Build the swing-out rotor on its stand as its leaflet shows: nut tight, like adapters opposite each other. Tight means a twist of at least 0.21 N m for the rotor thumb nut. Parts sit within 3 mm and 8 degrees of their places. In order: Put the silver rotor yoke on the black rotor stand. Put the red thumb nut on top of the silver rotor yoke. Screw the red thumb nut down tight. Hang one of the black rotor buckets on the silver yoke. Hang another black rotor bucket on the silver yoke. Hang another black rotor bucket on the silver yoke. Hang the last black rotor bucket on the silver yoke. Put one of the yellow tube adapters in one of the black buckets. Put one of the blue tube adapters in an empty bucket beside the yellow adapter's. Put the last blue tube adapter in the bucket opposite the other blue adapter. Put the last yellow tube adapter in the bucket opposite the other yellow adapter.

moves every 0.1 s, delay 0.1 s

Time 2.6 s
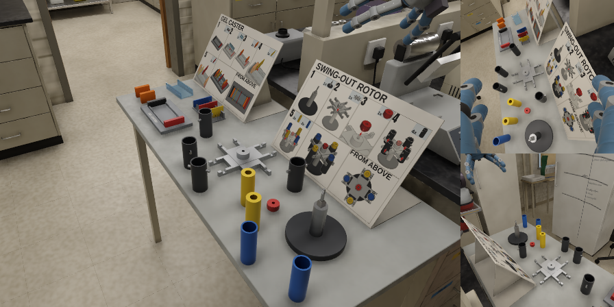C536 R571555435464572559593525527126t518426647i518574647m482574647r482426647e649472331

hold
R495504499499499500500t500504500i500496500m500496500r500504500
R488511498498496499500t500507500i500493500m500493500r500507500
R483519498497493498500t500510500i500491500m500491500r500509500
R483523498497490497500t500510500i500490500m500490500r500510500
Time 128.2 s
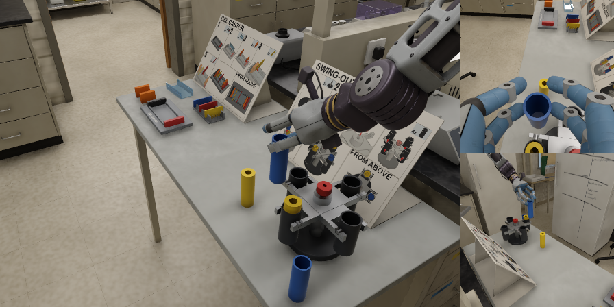C536 R525599409451564560578500563023t518480647i518519647m482523647r482477647e615488373

R523506526500490500500r500519493
R521508524500492500500m500481493
R518509521500493500500r500520493
R514509517500494500500m500480493
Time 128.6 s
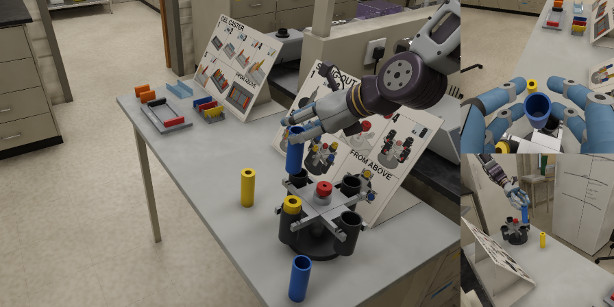C536 R535602420443564552568500573023t518480647i518519647m482523647r482477647e623484380

R511507512500496500500r500521493
R505504506m500479492r500521492
R501501502r500522492
Rm500478492
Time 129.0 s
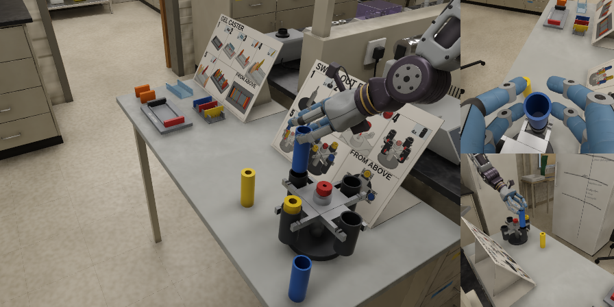C536 R538604424441564550565501576023t518480647i518519647m482522647r482477647e624484384

Rr500523491
Rt500498500i500502500m500479492r500521492
R500502499501500500500t500495500i500505500m500482493r500518492
R501505499m500483493
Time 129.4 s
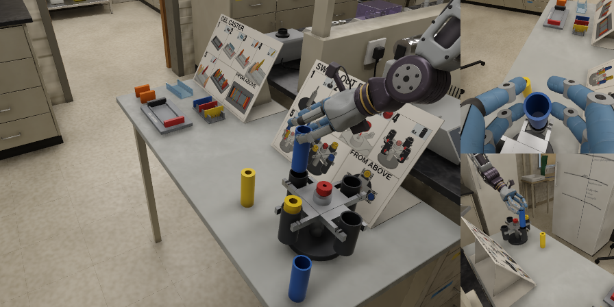C536 R538604424441563550565500576025t518479647i518520647m482523647r482478647e624484384

R501508499r500517492
R501510500m500483493
R500513500m500483493r500516494
R500515501m500484493
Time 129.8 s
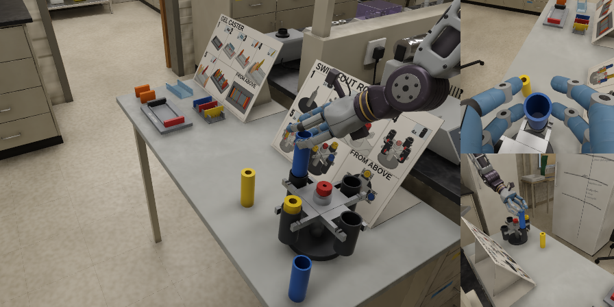C536 R538608423441563550565500576032t518476647i518524647m482523646r482478645e621485384

R500522501m500484494r500515495
R500527500
R500531500
R500530500m500485495r500514496
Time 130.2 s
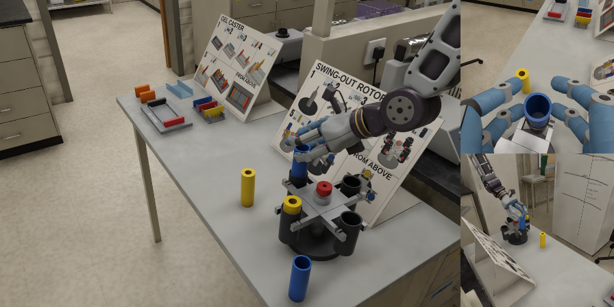C536 R538618424441563550565500576032t518476647i518524647m482523646r482478645e613490386

R500526500
R500519500
R500513500m500486496r500513496
R500509500
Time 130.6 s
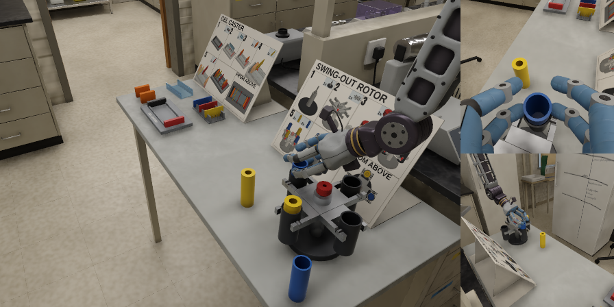C536 R538628424441563550565500576032t518476647i518524647m482523646r482477646e604497387

Rr500513497
hold
Rm500487497r500512497
hold
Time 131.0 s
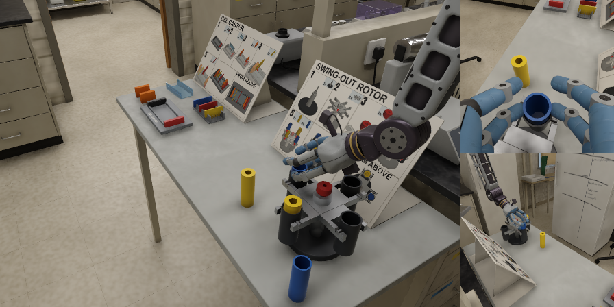C536 R538629424441563550565500576032t518476647i518524647m482523646r482477646e602499388

Rt500498500i500502500m500489497r500511497
Rt500495500i500505500m500494498r500506498
Rt500492500i500508500m500499498r500501498
Rt500493500i500507500m500501498r500499498
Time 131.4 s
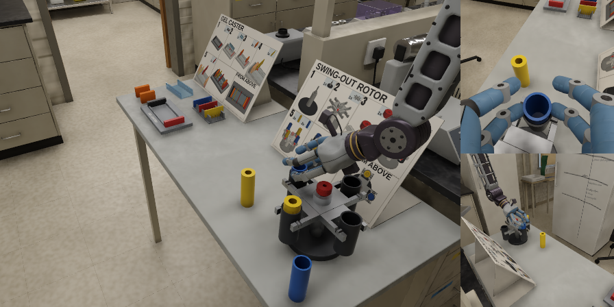C536 R538629424441563550565500576039t518472647i518527647m482523646r482476646e602499388

Ri500505500m500503499r500498499
Rm500504500r500496500
Rm500506501r500494501
Rm500507501r500493501
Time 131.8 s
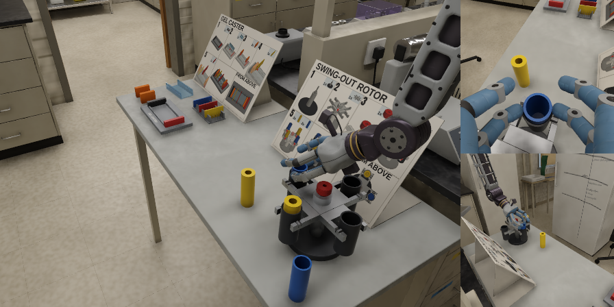C536 R538629424441563550565500576050t518467647i518533647m482527645r482473645e602499388

Rm500506501r500495501
Rr500497501
hold
hold
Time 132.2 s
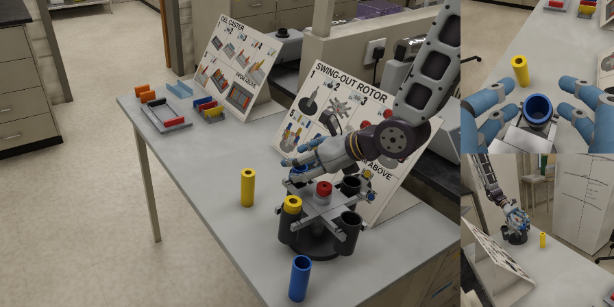C536 R538629424441563550565500576051t518466647i518533647m482533646r482467647e602499388

hold
hold
hold
hold
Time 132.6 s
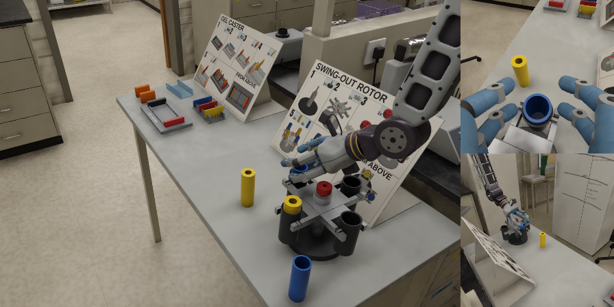C536 R538629424441563550565500576051t518466647i518533647m482533646r482467647e602499388

hold
hold
hold
hold
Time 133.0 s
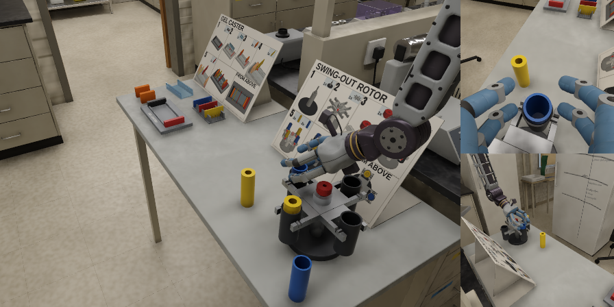C536 R538629424441563550565500576051t518466647i518533647m482533646r482467647e602499388

hold
hold
hold
hold
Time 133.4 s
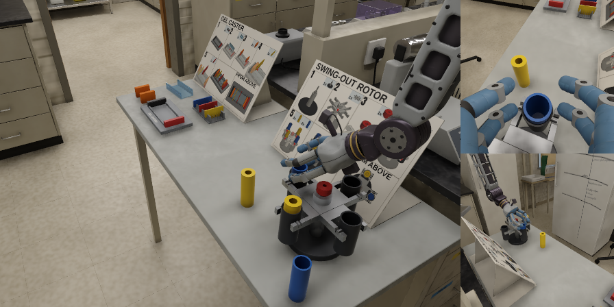C536 R538629424441563550565500576051t518466647i518533647m482533646r482467647e602499388

R500485499500499500500t500499500i500501500m500502500r500499500
R499471494500496500500t500495500i500505500m500505500r500495500
R498466479499492499500t500492500i500508500m500508500r500492500
R495472463499488498500t500492500i500508500m500508500r500492500
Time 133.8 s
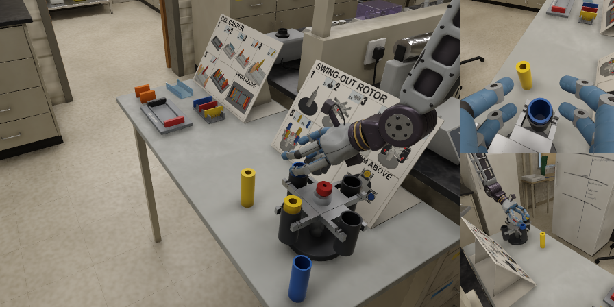C536 R538621422439563548562500579056t518463647i518536647m482536646r482464647e607495387

R494482451499485498500
R493493446498483498500i500503500r500497500
R493502445498481498500
R494507445499480497500
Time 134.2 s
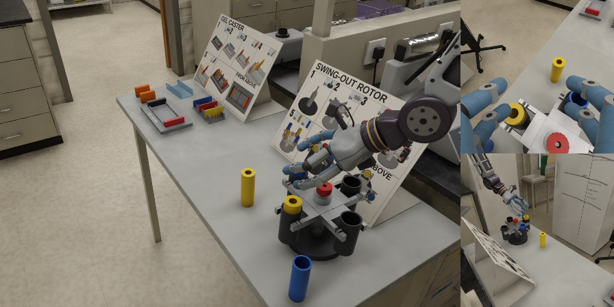C536 R535615401432566532543500590069t518457647i518542647m482543646r482458647e616488379

R493514446499480497500
R493517447499481497500
R493523450499483498500
R494527454499485498500
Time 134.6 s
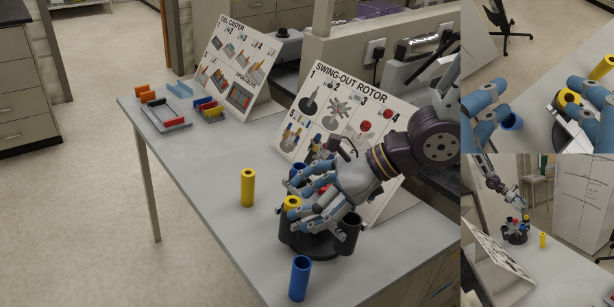C536 R532621377429569513516499599070t518457647i518543647m482543646r482457647e613490373

R496529467499488498500
R498526481499491499500
R499517492
hold
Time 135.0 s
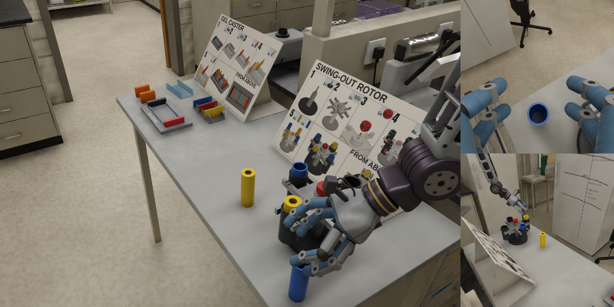C536 R530633365429571501501500600070t518457647i518543647m482543646r482457647e603497368

R500500500
hold
R500502500t500502500i500498500m500498501r500502500
R501509501t500505500i500495500m500494501r500505500
R502517503t500508500i500491500m500491500r500508500
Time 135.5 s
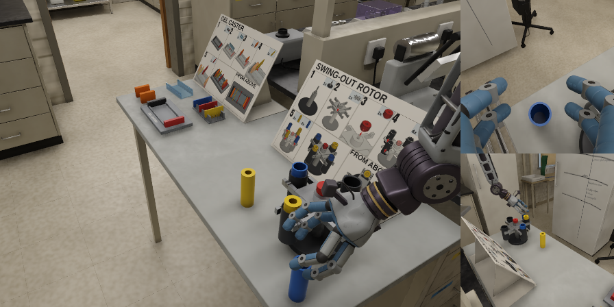C536 R530633365429570501501500600069t518457647i518543647m482543646r482457647e602499368

R502519503t500510500i500490500m500489500r500510500
R501517501500499500500t500511500i500489500m500489500r500511500
R500512499t500511500i500489500m500489500r500512500
R500507500t500511500i500488500m500489500r500512500
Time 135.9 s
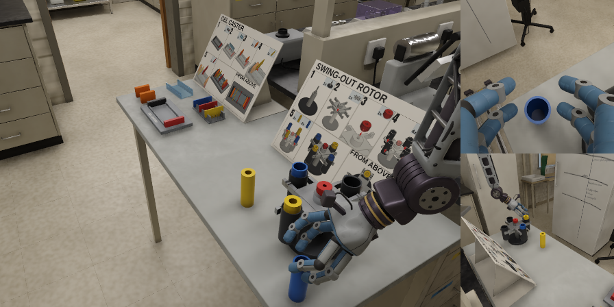C536 R531640366429570500500500600047t518469647i518532647m482531647r482468647e596504368

R500503500t500504499i500495499m500494499r500505499
R500501500t500510497i500485495m500484495r500515495
Rt500517493i500476490m500473489r500526489
Rt500519492i500474488m500469486r500531486
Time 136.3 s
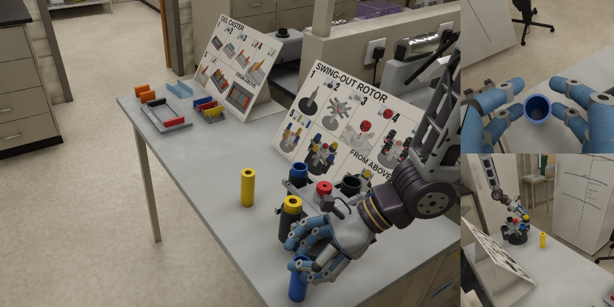C536 R531642366429570500500500600024t518480646i518520645m482523647r482476646e595506368

Rt500510496i500486494m500471488r500529488
R500498500500501500500t500499501i500500501m500478492r500522492
R500487500500503500500t500489506i500516508m500497501r500504501
R501474500500505500500t500489505m500496501r500505501
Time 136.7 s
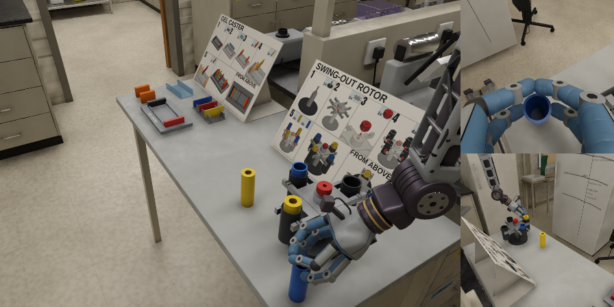C536 R531642365429571500501500600000t518491642i518504639m482522646r482477646e595506367

R502467501500509500500
R503467502500513500500m500493499r500507499
R504470502500514500500r500508498
R504473503500514500500m500492498r500509498
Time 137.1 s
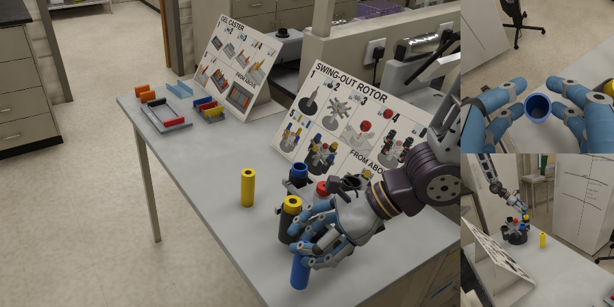C536 R531630366430570509513500599022t518481646i518519647m482524648r482476648e605496365

R504476503501514500500m500491497
R506477503501514500500m500490497r500510498
R507479504500514500500m500489497r500511497
R508479506500514500500m500489497
